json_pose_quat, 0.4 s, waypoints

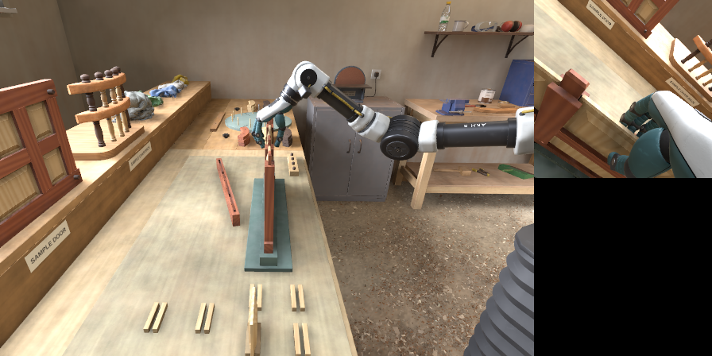R 498 -660 284, -2 0 -100, 95 -31 -1, 28, tips 15 26 125, 21 69 125, 4 68 125, -13 67 121, -27 68 109. Base. Camera 825 153 598, -33 -83 -44, -93 36 1
{"arm": {"position": [0.498, -0.660, 0.284], "rotation": [0.004, -0.809, -0.588, 0.007], "gripper": 0.028, "thumb": [0.015, 0.026, 0.125], "index": [0.021, 0.069, 0.125], "middle": [0.004, 0.068, 0.125], "ring": [-0.013, 0.067, 0.121], "little": [-0.027, 0.068, 0.109]}, "base": [0.000, 0.000, 0.000]}

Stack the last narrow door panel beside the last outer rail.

{"arm": {"position": [0.498, -0.661, 0.318], "gripper": 0.027, "thumb": [0.015, 0.026, 0.124], "index": [0.021, 0.068, 0.125], "middle": [0.004, 0.069, 0.125], "ring": [-0.013, 0.068, 0.121], "little": [-0.027, 0.070, 0.110]}}
